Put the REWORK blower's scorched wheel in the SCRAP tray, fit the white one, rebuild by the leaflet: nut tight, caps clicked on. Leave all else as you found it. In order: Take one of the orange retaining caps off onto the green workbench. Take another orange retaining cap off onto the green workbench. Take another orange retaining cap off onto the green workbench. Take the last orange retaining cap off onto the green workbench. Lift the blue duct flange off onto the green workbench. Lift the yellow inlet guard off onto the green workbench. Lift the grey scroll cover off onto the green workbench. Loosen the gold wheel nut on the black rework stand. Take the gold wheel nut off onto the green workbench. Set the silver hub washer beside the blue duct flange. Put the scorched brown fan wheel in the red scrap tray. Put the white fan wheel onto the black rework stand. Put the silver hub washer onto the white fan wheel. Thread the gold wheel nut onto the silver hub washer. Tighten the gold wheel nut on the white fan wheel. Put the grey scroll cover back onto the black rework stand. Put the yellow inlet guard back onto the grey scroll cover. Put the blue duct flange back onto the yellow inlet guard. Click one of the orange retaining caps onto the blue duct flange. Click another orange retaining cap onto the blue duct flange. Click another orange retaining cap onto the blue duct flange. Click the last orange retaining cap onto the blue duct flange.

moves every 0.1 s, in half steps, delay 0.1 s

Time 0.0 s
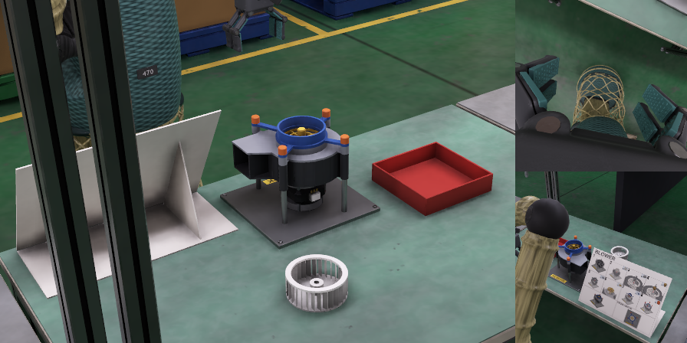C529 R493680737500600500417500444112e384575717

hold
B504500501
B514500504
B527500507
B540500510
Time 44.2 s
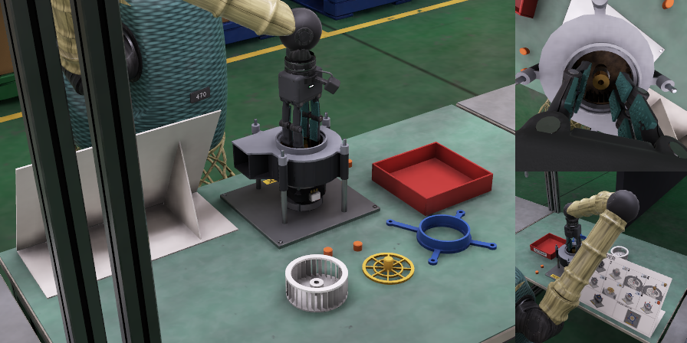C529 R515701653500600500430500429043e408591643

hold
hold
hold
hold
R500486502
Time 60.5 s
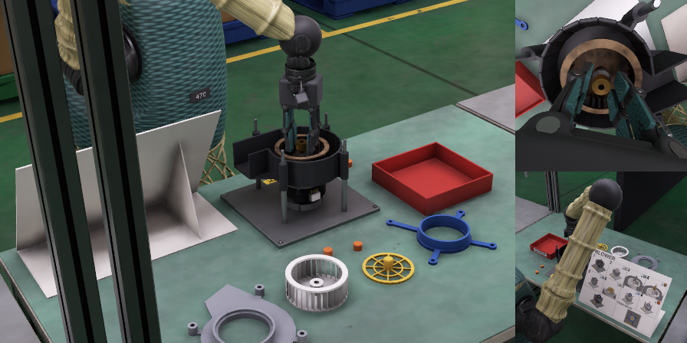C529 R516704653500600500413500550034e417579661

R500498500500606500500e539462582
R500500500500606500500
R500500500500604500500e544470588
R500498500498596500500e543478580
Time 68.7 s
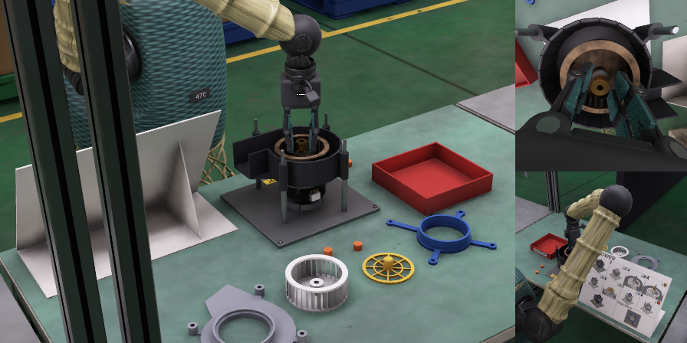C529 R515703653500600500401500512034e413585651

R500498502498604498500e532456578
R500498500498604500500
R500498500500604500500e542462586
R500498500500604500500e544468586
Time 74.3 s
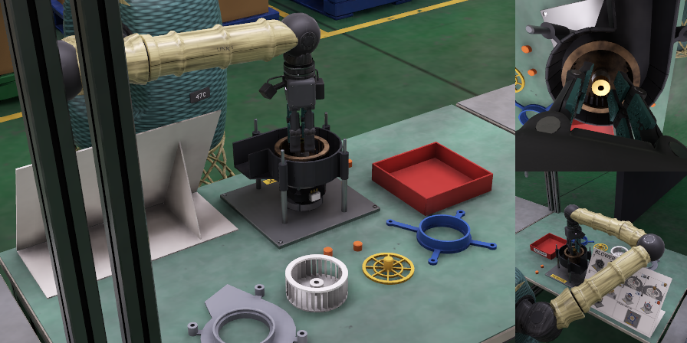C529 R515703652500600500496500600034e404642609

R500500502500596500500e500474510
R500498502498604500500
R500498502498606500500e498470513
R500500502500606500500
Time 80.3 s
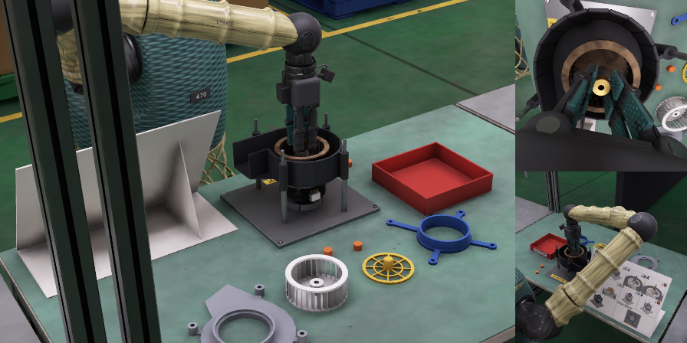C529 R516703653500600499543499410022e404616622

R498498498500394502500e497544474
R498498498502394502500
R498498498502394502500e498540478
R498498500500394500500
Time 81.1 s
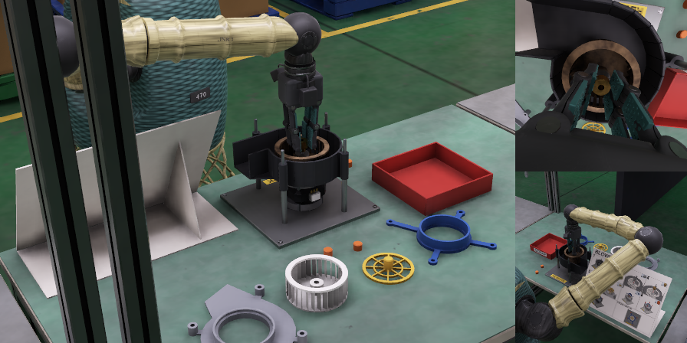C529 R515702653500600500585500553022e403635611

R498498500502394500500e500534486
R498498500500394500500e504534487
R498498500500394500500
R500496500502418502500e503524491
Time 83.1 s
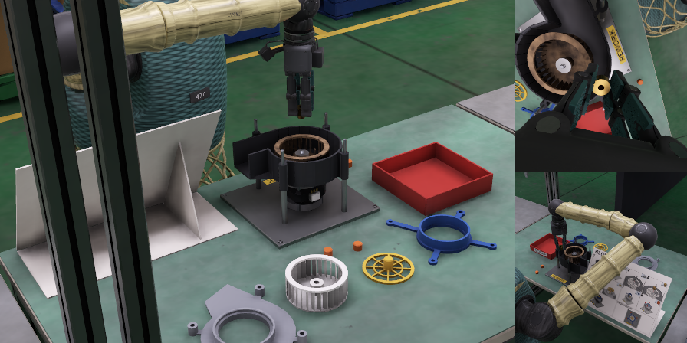C529 R517693674500600499524501597022e413631615

R540554586502532500500e584490528
R545556581502530500500e591496530
R552560576500530500500e593498534
R559562571500532498500e596502538
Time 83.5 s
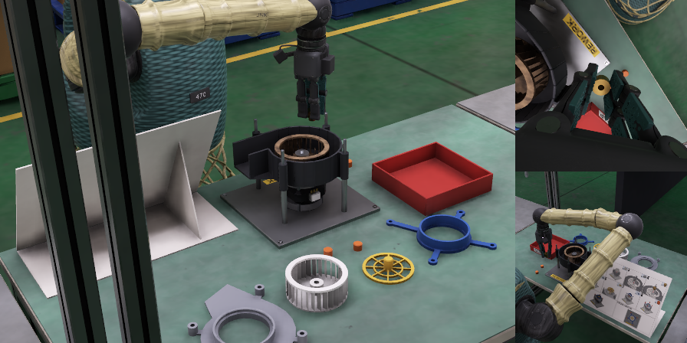C529 R526706695499600500549501587022e437628623

R565562566500532498500e595508540
R567564559502532498500e593512542
R566570549502530498500e587518541
R560572540500530498500e578524537
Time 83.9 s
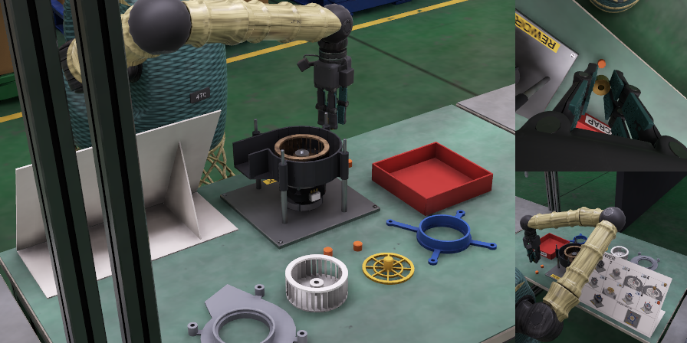C529 R540720709499600500568501573022e458630632

R543564527500530498500e558524528
R525552514500530498500e535516516
R509536504500522498500
R504524501500514498500
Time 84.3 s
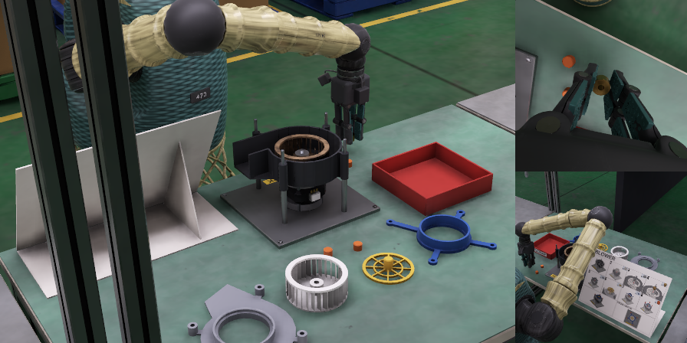C529 R547733714499600500583501556022e467634637

R502520500500508498500
R500516500500502500512
R500508500
R500502500
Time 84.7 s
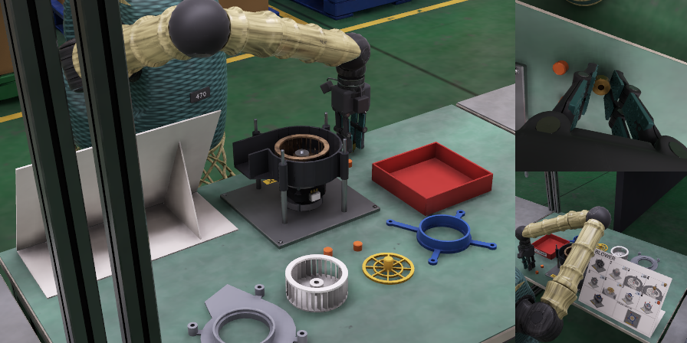C529 R548737714500600500585500552028e468635637

hold
hold
hold
R500486500
R500468500
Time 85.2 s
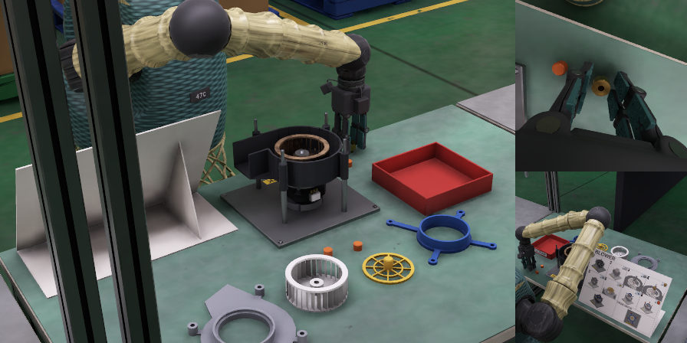C529 R548736714500600500585500553034e468634638

R500442500e479478498
R500420498500502500509e473470497
R496404491500504500500e463460496
R491396481e455454496
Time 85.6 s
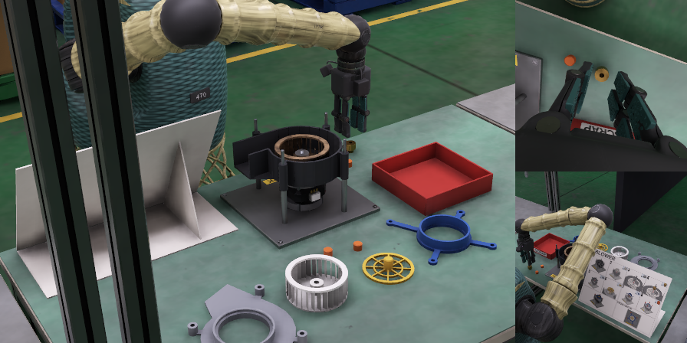C529 R548723713500600500585500552041e464630637

R485400470500502500500e445458489
R478406459e440464484
R472416444500502502500e433474477
R463428431500504502500e424482471
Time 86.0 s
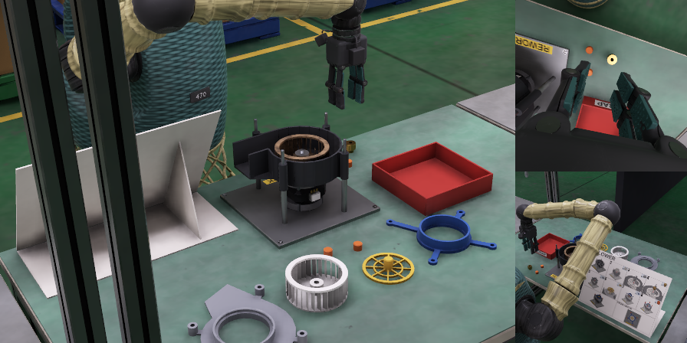C529 R543699704501600500586500550043e449619634

R457444420e419490466
R454458415500502500500e416498464
R453472409e416506462
R451482405498504502500e416512464
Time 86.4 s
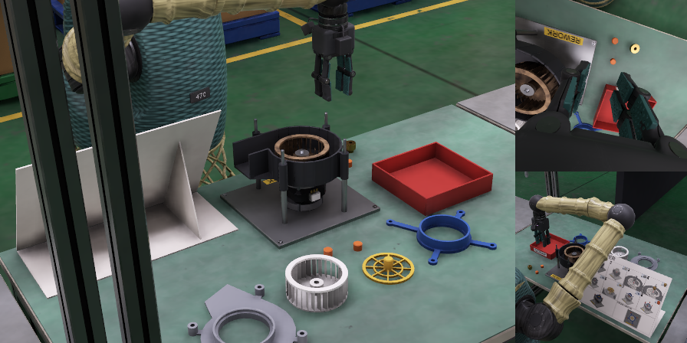C529 R534690689501600500587499549043e435618628

R448490404e419516466
R451498405e419520468
R451508407500502500500e421524469
R452520411e426530473
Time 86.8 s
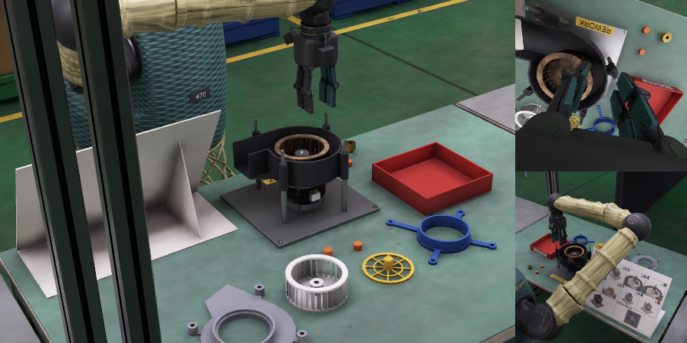C529 R523688668501600500588500547043e416622620

R460538426498504502500e445532475
R472552448e466532480
R487550474
R497536492
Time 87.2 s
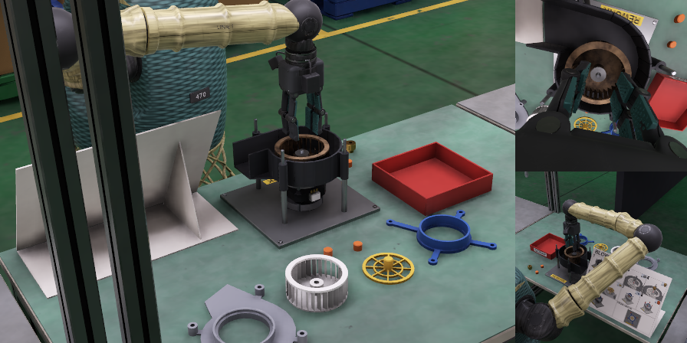C529 R515699653500600500589500545043e403630614

R500516502
R500504502
R500500500
R500500500
hold
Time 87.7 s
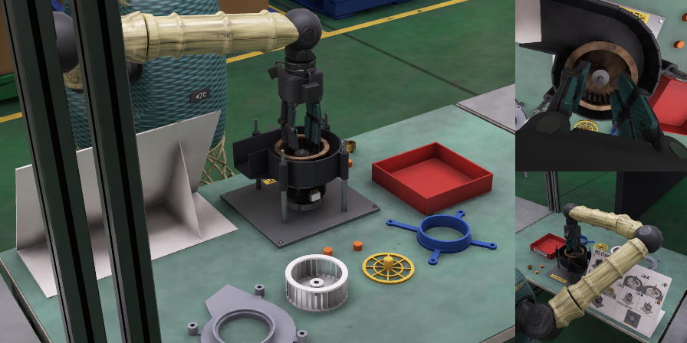C529 R515701653500600500589500545043e404631613

R500506500
R500516498
R500526498
R500532500
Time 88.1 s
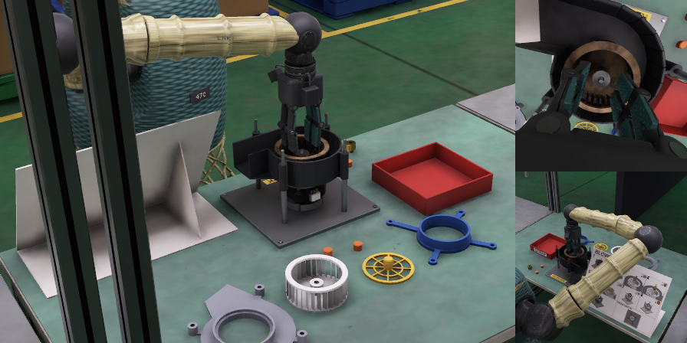C529 R515704653500600500589501545043e404632613

R500526500e501518492
R500516500
R500508500
hold
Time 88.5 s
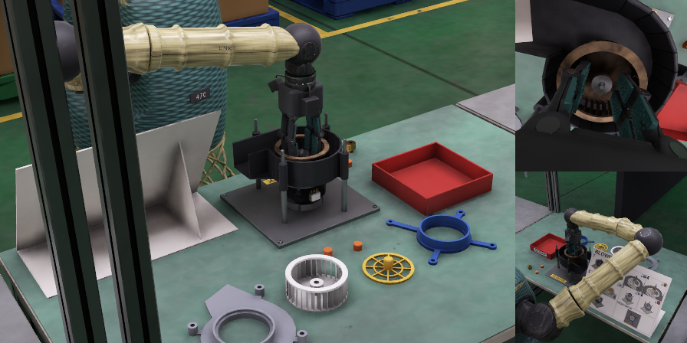C529 R515708652500600500589500545043e404634612

hold
R500500500500502500476
hold
hold
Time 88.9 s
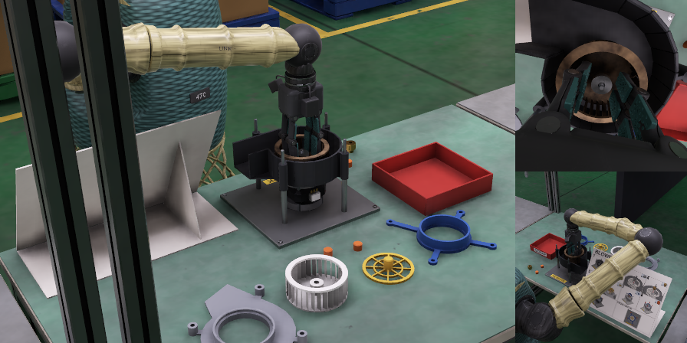C529 R515708653500600500589500545031e404634612

hold
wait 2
R500486500500500500490
R500472500
R500452500500502500500
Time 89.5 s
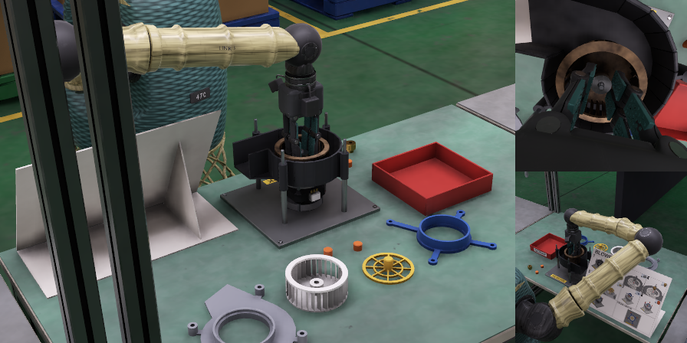C529 R515707653500600500590500545026e404634612

R501442496500506500500
R504448475500516498500e487484506
R511464449500528500500e490494502
R523486423500534500500e500502498
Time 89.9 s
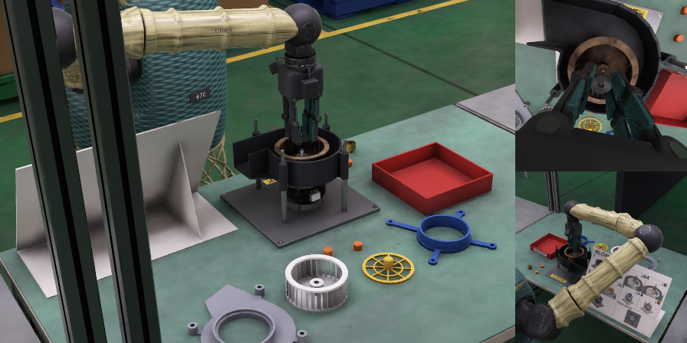C529 R516696649500600499593500537026e402629614

R535502410500534500500e509508496
R547514412500534500500e530510499
R559526422498534500500e549512499
R572536438496534499500e565512503
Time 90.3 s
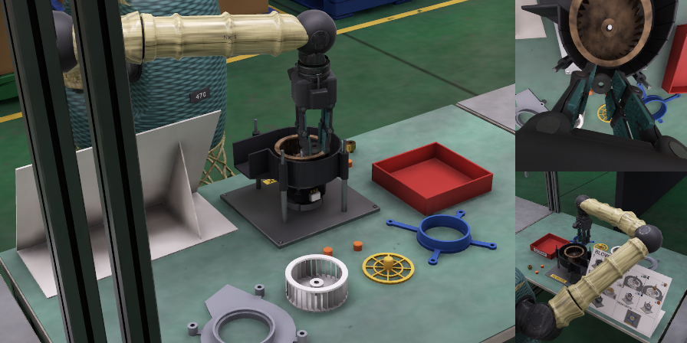C529 R524696630500600501599500511026e408631614

R579548453496534499500e574518503
R580560469498534498500
R576572480498534498500
R565584488498534498500e568532504
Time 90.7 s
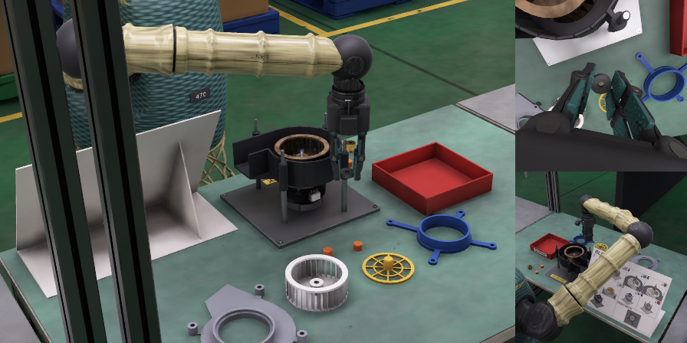C529 R540708621499600501599501485026e424636615

R552590497498534498500e559538502
R538594499500534498500e545538500
R525588502500532498500e535532500
R513572502498530498500e522526498
